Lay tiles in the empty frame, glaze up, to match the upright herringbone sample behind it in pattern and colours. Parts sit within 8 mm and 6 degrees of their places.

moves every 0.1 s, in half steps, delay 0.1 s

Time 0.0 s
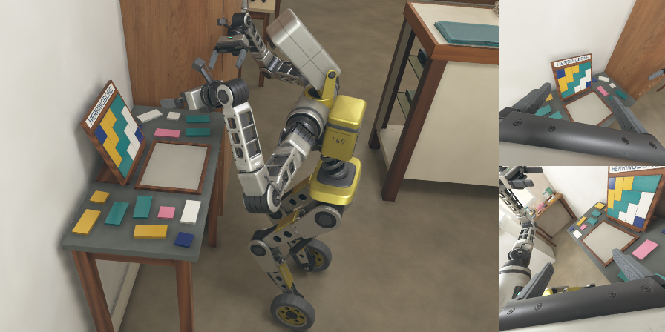C539 R485682605474549417416530545110e534713674 L460654503433544560568505573110e519696450

hold
R500496500 L500496500
R500484500e500484500 L500484500e500484500
R500468500e500468500 L500470500e497470501
R500456500e500458500 L500458500e500456500
R500450500e496452499 L500448500e508444497
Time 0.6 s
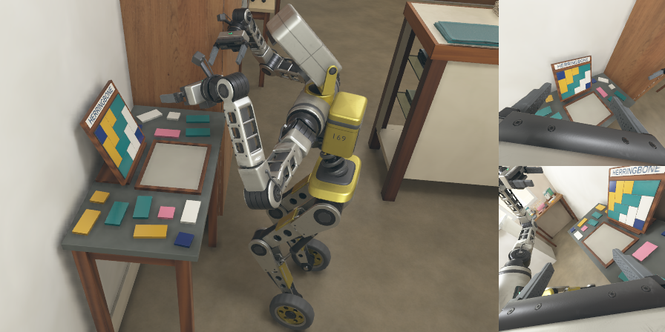C539 R485676605474549417416530545110e534709674 L460650503433544560568505573110e519692450

R500450500e498452499 L500448500e508446497
R500458500e500458500 L500458500e500458500
R500460500e502460501 L500460500e497462501
R500458500e500456500 L500456500e500458500
R500456500e500456500 L500456500e500458500
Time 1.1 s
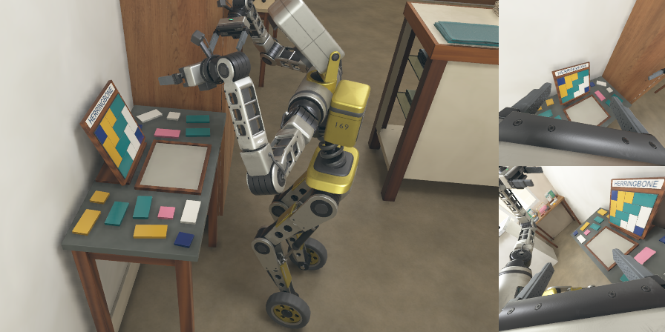C539 R485664605474549417416530545110e534697674 L460636503433544560568505573110e520679450

R500458500e500458500 L500460500e500460500
R500464500e502464501 L500466500e497468501
R500478500e504474501 L500478500e488482504
L500492500
hold
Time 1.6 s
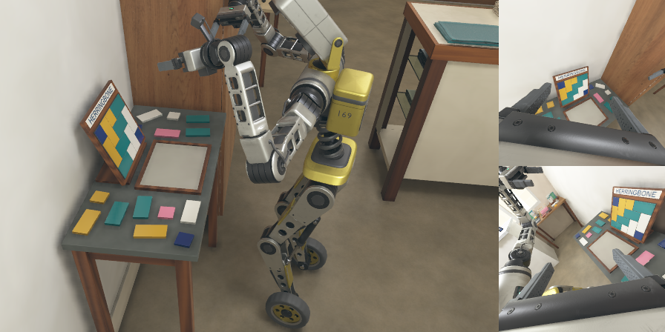C539 R485655605474549417416530545110e534686674 L460628503433544560568505573110e519669450

hold
hold
R500498500 L500498500
B500500502
B500500513
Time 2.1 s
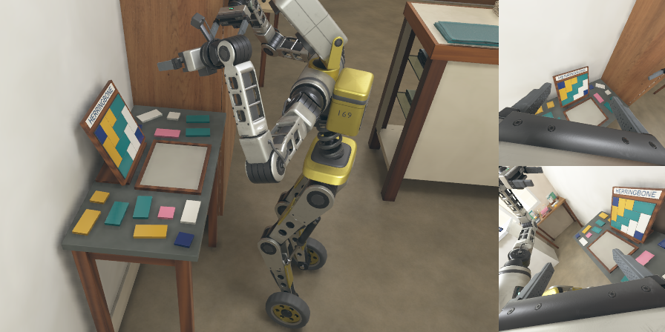C539 R485655605474549417416530545110e534686674 L460628503433544560568505573110e519669450

B500500526
B500500531
L501500498 B500500522
hold
B500500501
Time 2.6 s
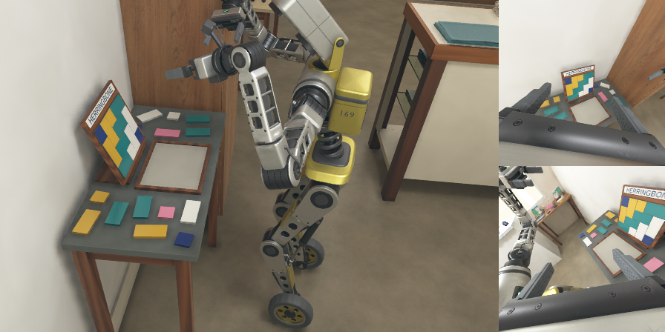C539 R482655597481550415412530538110e526686671 L465628493428544554562505578110e528669446

B500500502
B500500504
B500500506
B500500508
B500500510
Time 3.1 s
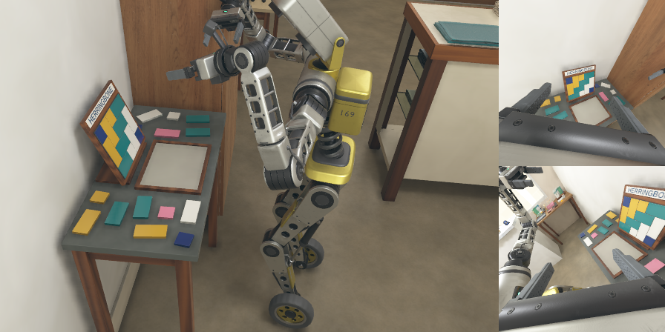C539 R482655596482549415412530537110e525686670 L466628492428544553561505579110e530669445

B500500511
B500500512
B500500513
B500500515
B500500516
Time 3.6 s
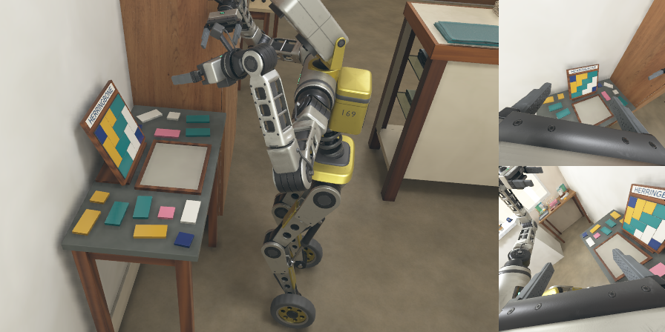C539 R481655591486549414410530532110e520686667 L470628487425544550557505582110e535669443

B500500516
B500500516
B500500517
B500500517
B500500517
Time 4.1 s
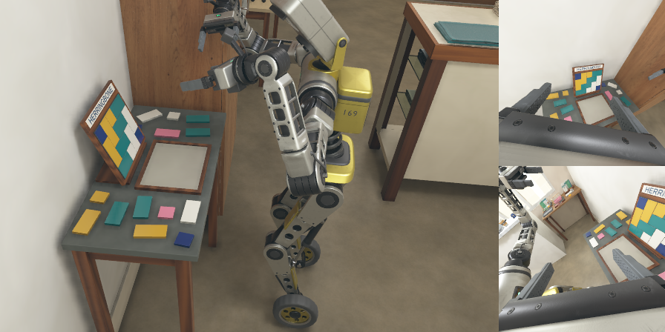C539 R479655585491549414408530527110e514686664 L475628480422544545552505585110e543669441

B500500517
B500500517
B500500517
B500500516
B500500515
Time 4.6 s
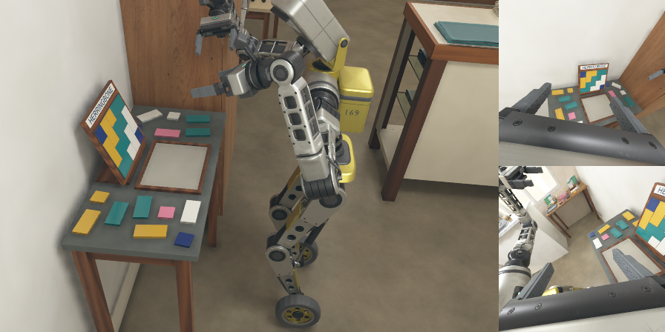C539 R478655578497549413407530521110e508686659 L481628473419544540546505588110e551669438

B500500514
B500500513
B500500512
B500500511
B500500509
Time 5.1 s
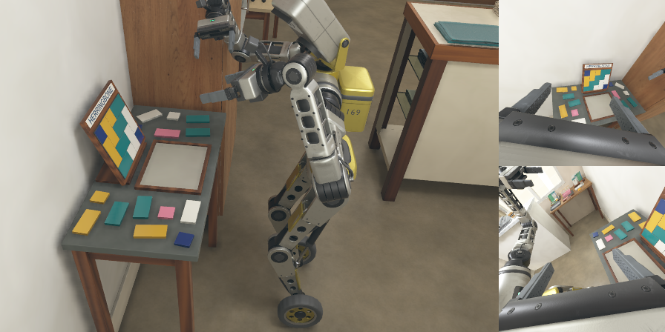C539 R478655573501549413406530516110e503686655 L486628468417544535542505591110e558669437

B500500508
B500500507
B500500505
B500500503
hold
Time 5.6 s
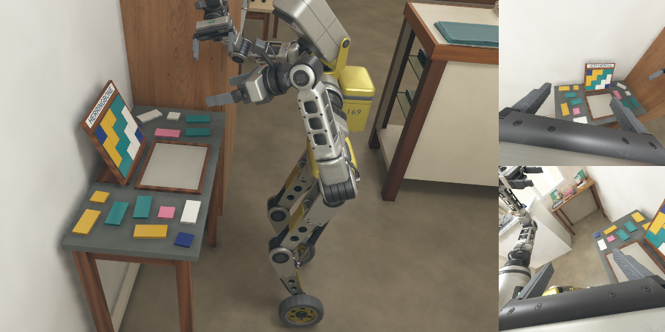C539 R478655571503549413406530513110e500686653 L489628466417544533539505592110e562669437

hold
B500500501
hold
B500500502
B500500502
B500500503
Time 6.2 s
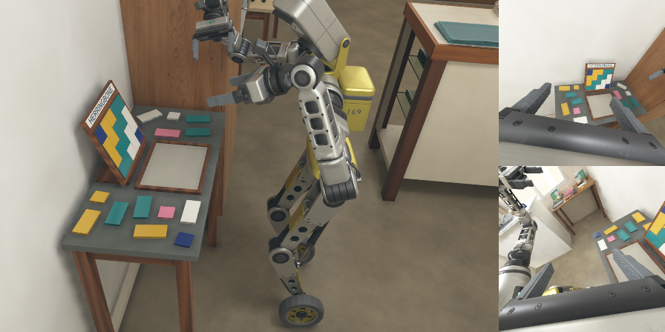C539 R478655570504549413405530513110e500686652 L489628466416544533539505592110e563669436

B500500504
B500500504
B500500504
B500500505
B500500506
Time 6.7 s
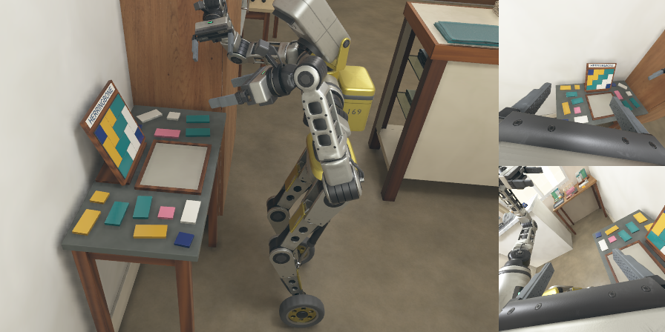C539 R478655569505549413405530512110e499686651 L491628464416544532538505592110e564669436

B500500506
B500500507
B500500507
B500500507
B500500507
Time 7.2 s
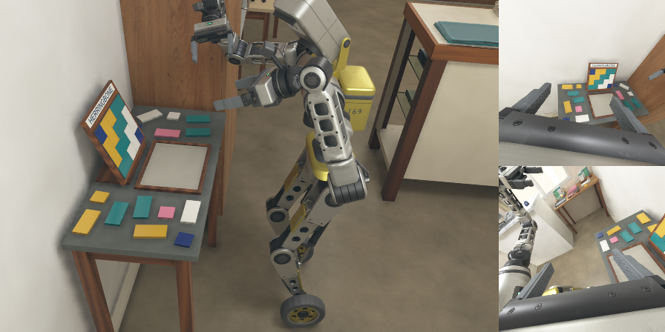C539 R478655566507549413405530509110e496686649 L493628462415544530535505593110e568669436

B500500508
B500500508
R496502499 B500500499
B500500486
B500500479
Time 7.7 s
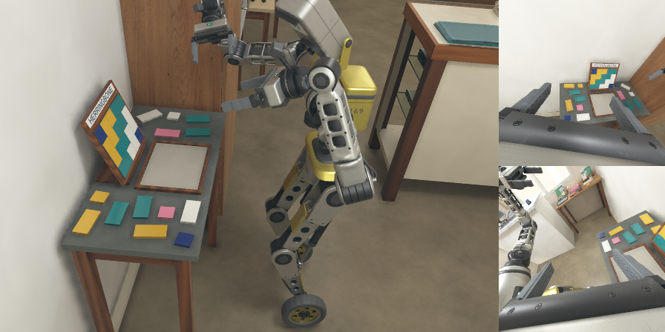C539 R478655564509549414405530507110e495686648 L496627461415544528534506594110e570669436

hold
hold
hold
hold
hold
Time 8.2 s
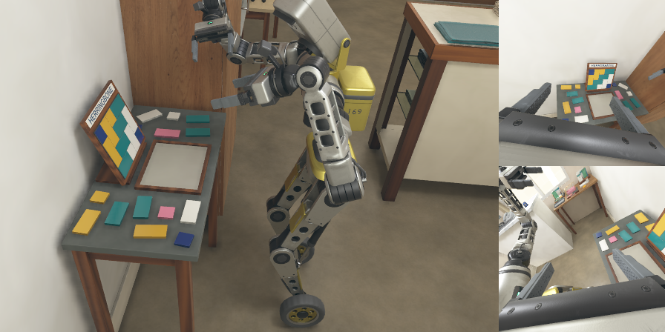C539 R478655568506549413405530511110e498686651 L491628464416544531537505593110e566669436

hold
hold
hold
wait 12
B496500505
B483500519
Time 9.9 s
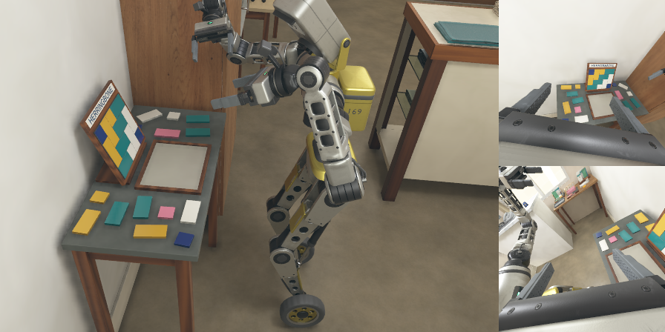C539 R478655568506549413405530511110e498686651 L492628464416544531537505593110e566669436

B468499536
R510496497 L512496496 B456498548
B453498552
R500500500 L502500501 B459498546
B472499532
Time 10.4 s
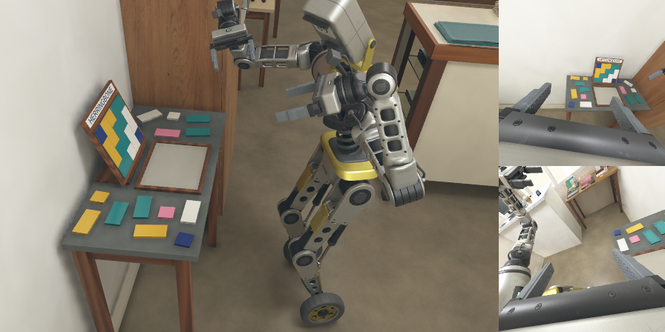C539 R499655554519550415405530496110e505686640 L529627453412544518522506597110e601669437

L493502502 B488500514
R493502502 L490502503
hold
hold
hold
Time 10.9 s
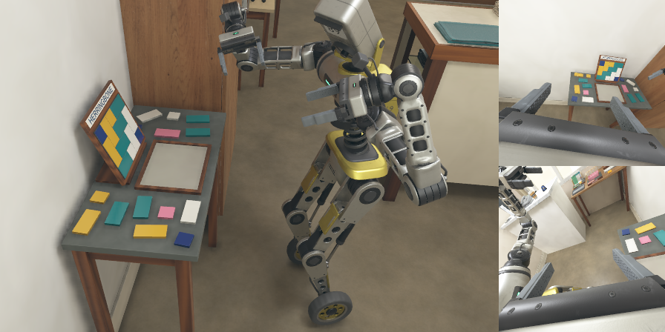C539 R503655551523549416405530492110e508686636 L537628452411544514518505598110e616669439

hold
L498500499
hold
hold
hold
B500500506
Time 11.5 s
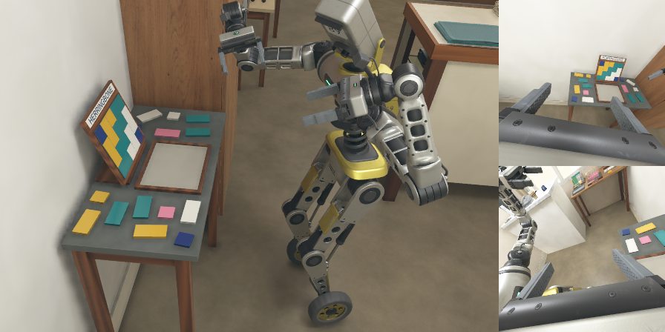C539 R504655551523549416405530492110e508686636 L538628452411544514518505598110e616669439

B500500517
B500500530
L503500499 B500500542
R501500498 L503500499 B500500552
R501500498 L503500499 B500500560
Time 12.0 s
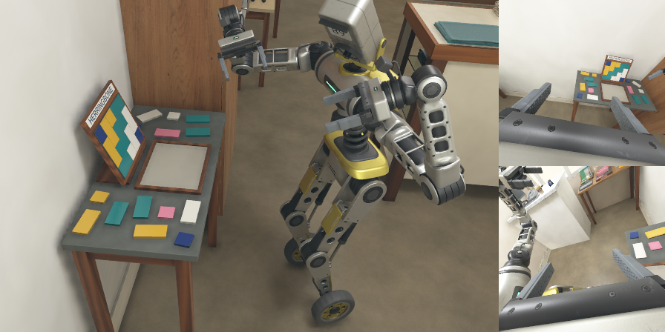C539 R506655541531549419406530482110e503686628 L551628445410544505508505600110e627669441

B500500566
B500500571
R501500498 B500500575
B500500576
B500500574
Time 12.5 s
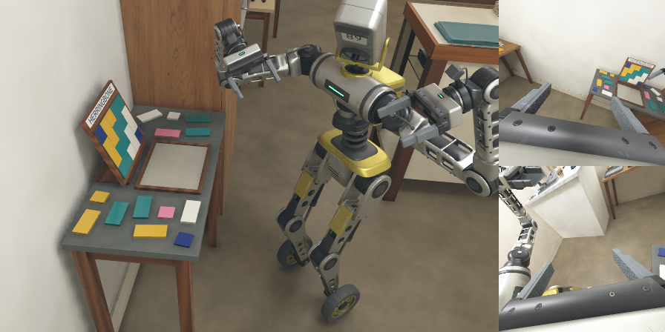C539 R518655516552549430414530458110e491686600 L586628436412544481481505598110e659669451

L500500500 B500500571
B500500566
R499500502 B500500558
B500500549
B500500540
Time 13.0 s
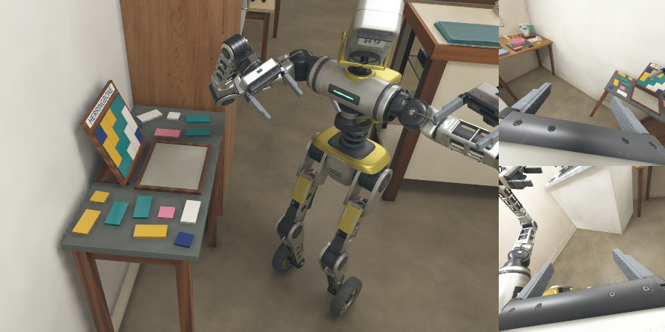C539 R534655496568550445428530438110e487686569 L620628435420544459457505590110e688669469

B500500528
L498500499 B500500516
R497500501 L496500500 B502500505
B509500500
B521500499
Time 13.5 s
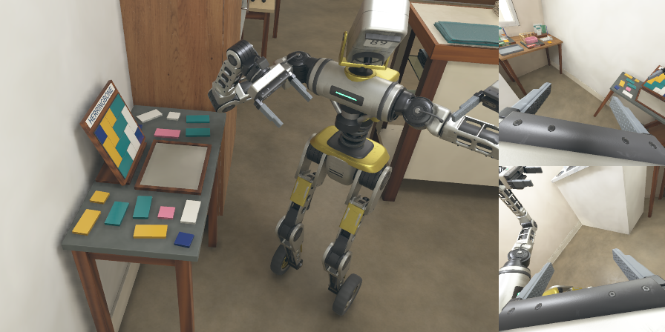C539 R539655491571550450432530433110e487686558 L629627437423544453451506587110e697669478

R497502497 B533500500
B543500500
B552500500
B558500500
B562500500
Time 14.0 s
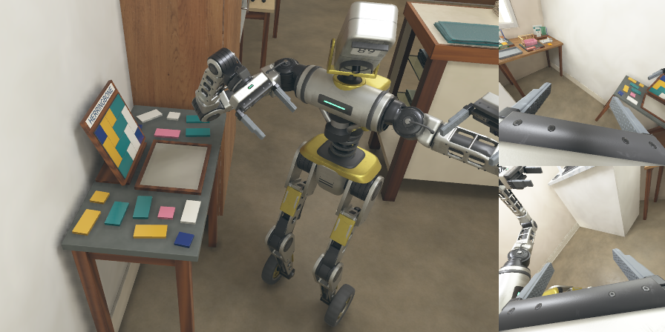C539 R525655473571549450432530433110e475686543 L616627419423544453451506587110e685669462

B563500499
B563500499
B560500500
B554500500
B546500500
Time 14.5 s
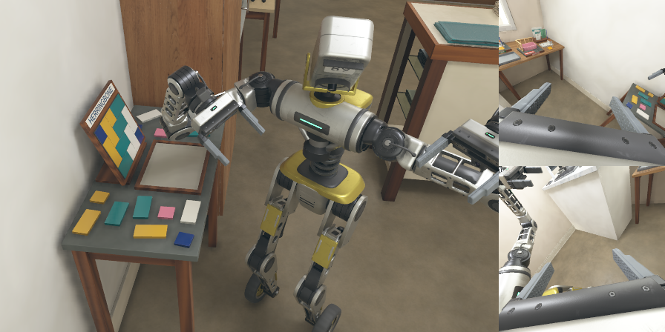C539 R504655446571549450432530433110e454686516 L594628391423544454451505587110e664669435

B536500500
B526500500
B514500500
B504500498
L503498503 B499500492
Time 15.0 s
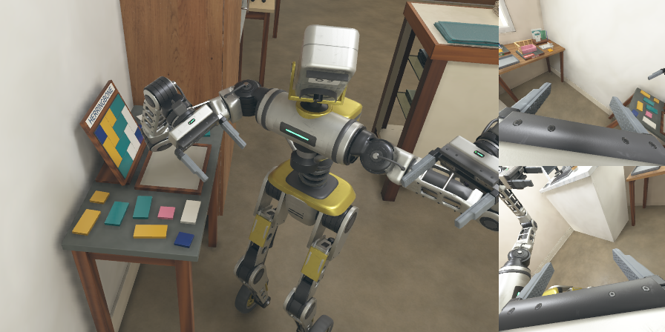C539 R495655433571549450432530433110e443686502 L585628379423544454451505587110e653669420

B499500482
B500500472
B501500463
R499500502 L497500501 B501500455
L497500501 B500500447
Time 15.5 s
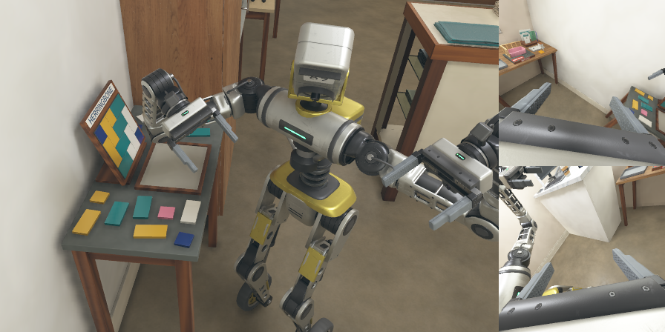C539 R488655441566549443426530440110e443686511 L572628378419544462460505591110e645669413

R497500501 B500500440
B500500434
L498500499 B500500429
B500500425
B500500422
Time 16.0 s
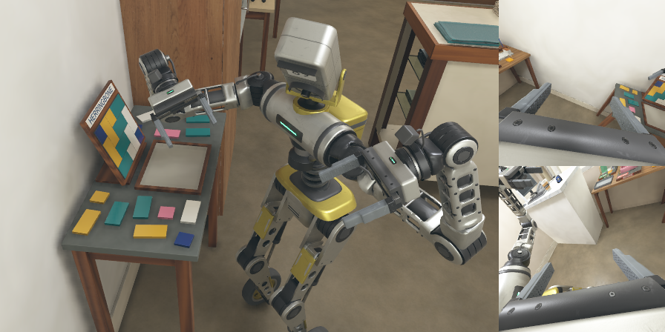C539 R472655461550549429413530460110e446686539 L538628379412544483483505598110e620669396

B500500421
B500500421
B500500422
B500500424
B500500428
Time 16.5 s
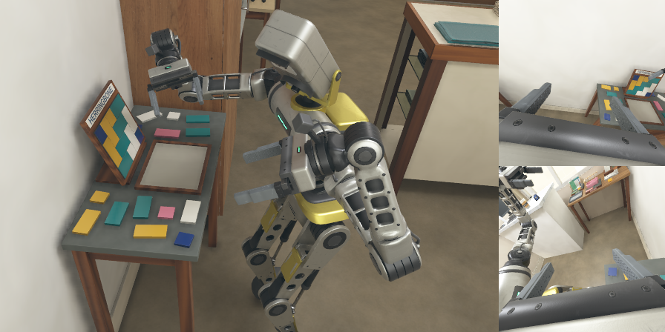C539 R461655490526549417405530488110e459686572 L499628392411544510514505599110e582669383

B500500433
B500500438
B500500444
B500500452
L503500499 B500500461
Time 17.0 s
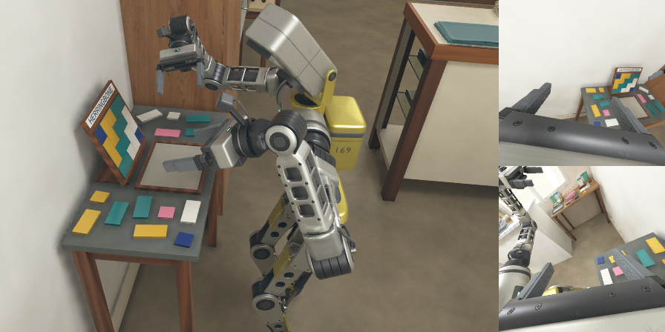C539 R458655514506549413405530511110e478686595 L472628410416544531537505593110e549669382

B500500469
R501500498 B500500478
B500500488
L501500498
R501500498
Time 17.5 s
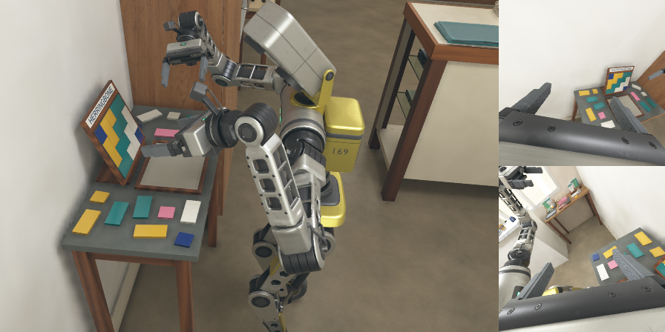C539 R459655523498549413407530519110e487686604 L463628418419544538545506589110e535669384

hold
hold
hold
R487502489504510500500 L491516507500498496460
R471506474507520498500 L481534516498496493460
R459518461511526498500 L470552523497494490467
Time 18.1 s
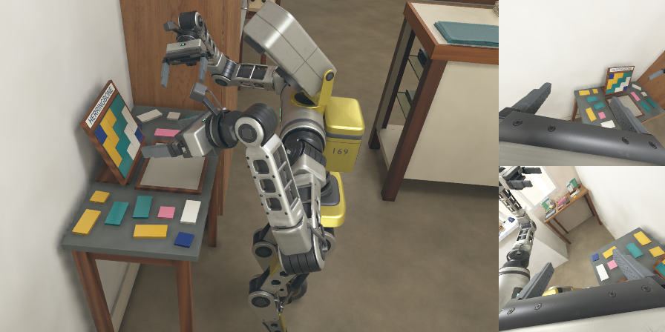C539 R458655522495551414407530522110e487685603 L463629418419545538545505589098e535669384

R450532451514532497500 L463566529497494486500
R447546449514536497500 L462580537497494486500
R448560452513534499500 L463588539496494488500
R452572458513534499500 L467590541496494488500
R457578462511534498500 L472592539497494486500
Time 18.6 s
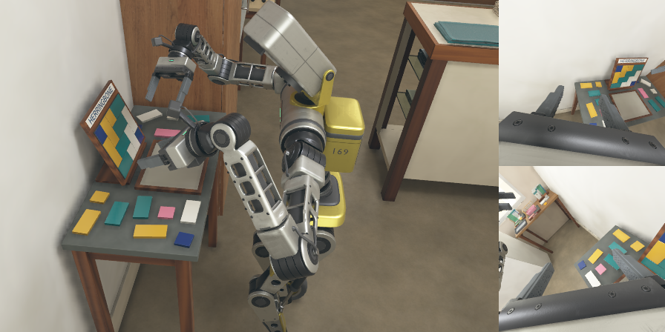C539 R445665509473561425419527552110e483682597 L453648427423555532540503592065e532675384

R463584468511532498500 L479594539497494486500
R468586473511530498500 L483596538496494488500
R473588477511530498500 L487598538496494488500
R474590479511530498500 L492598538498494489500
R477592482511530498500 L496598537498494489500e504506500
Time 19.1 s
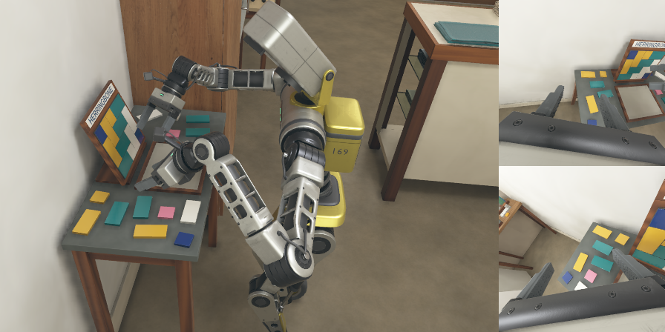C539 R435688501454569444439521576110e481687590 L447675438429565525535501594065e530681385

R478592485511530498500 L502598535496494488500
R482592486511528498500 L506598534496494488500
R484590487511526498500 L510598534497496490500
R483592489511526498500 L515598534497496490500
R484592492511526498500 L519598533498494489500
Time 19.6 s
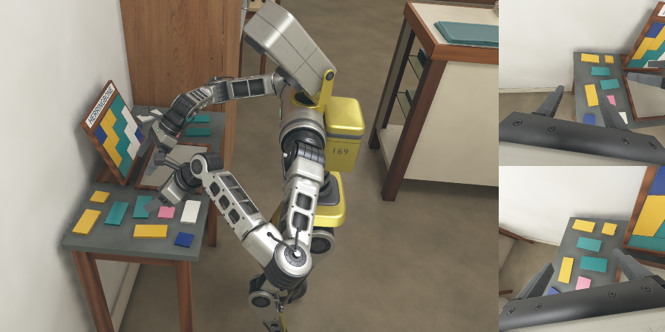C539 R429714496444575466463513592110e481694580 L448702448435573520530501596065e530683385

R486594492510526497500 L522596532497494490500
R488592491510524497500 L524598531497496490500
R492582493510522497500e504514456 L527598530497496490500
R493568495509522499500e497494463 L530594529497496490500
R494548500506518500500e493484469 L529584524497496490500
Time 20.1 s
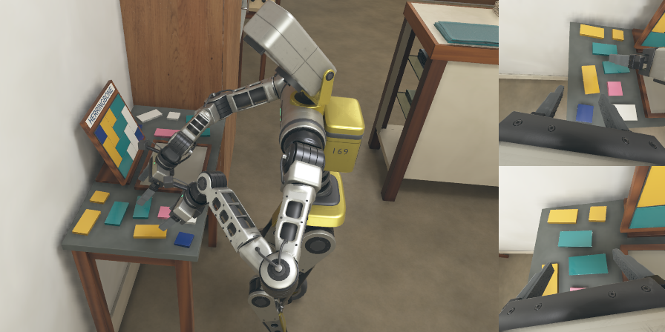C539 R426739494440579488486504599110e483701568 L454729457441580515525500597065e527700391

R496532500504512500500e493482478 L527572519497496490500
R500518500503506499500e495486490 L520552514498496493500
R500506500e495488496 L513532510500498496500
R500502500 L507518505
L502508501
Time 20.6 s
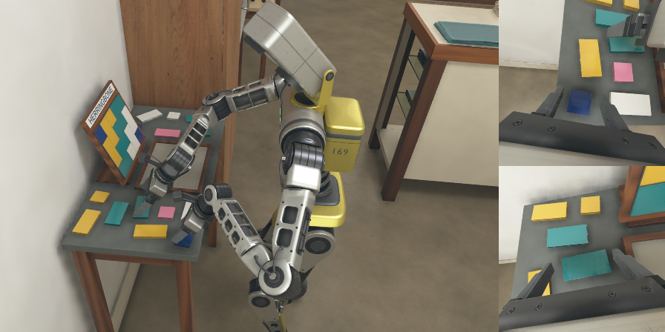C539 R425747494439579497496500600110e481698563 L460747462447584512522500598065e529710396

R500500500 L500504500
hold
hold
hold
R499510502
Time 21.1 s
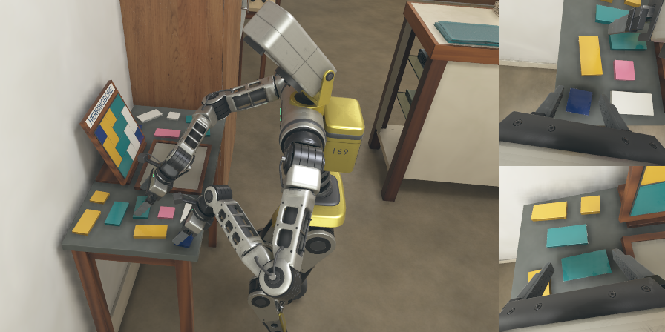C539 R425748494439580497496500600110e481697563 L461748462447584512522500598065e529711396

R501520503
R501524503
R499522502
R500514500
R500506500
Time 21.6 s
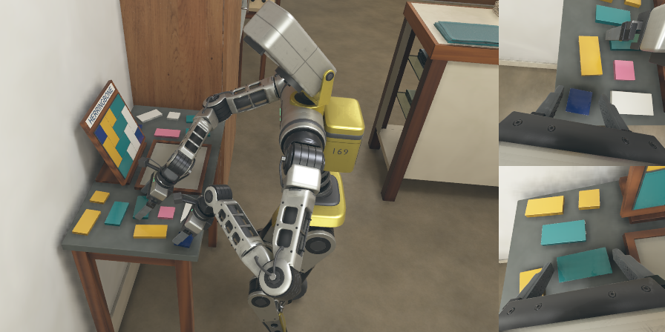C539 R424753494439580497496500600110e482700563 L461748462447584512522500598065e529711396

hold
hold
R500500500502500501482
hold
R500498500500500500500
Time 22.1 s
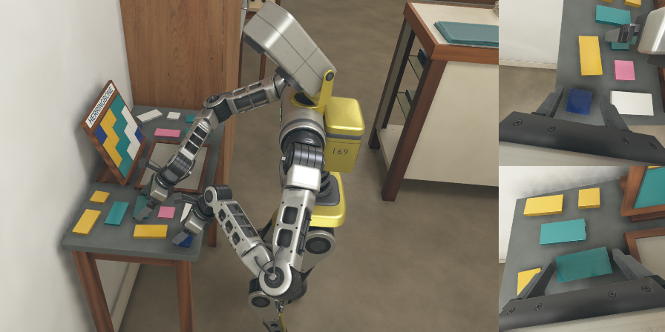C539 R425753494439579498496500600110e482700563 L461748462447584512522500598065e529711396

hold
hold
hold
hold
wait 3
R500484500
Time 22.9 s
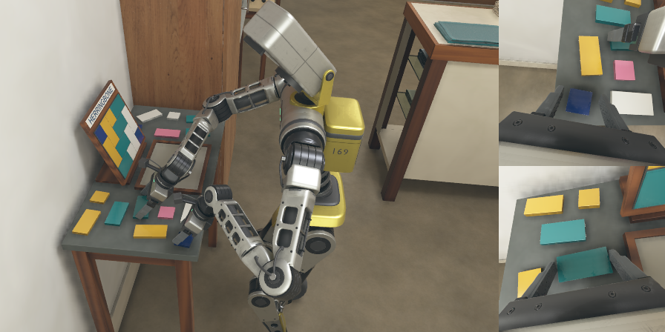C539 R425753494439579498496500600098e482700563 L461748462447584512522500598065e529711396

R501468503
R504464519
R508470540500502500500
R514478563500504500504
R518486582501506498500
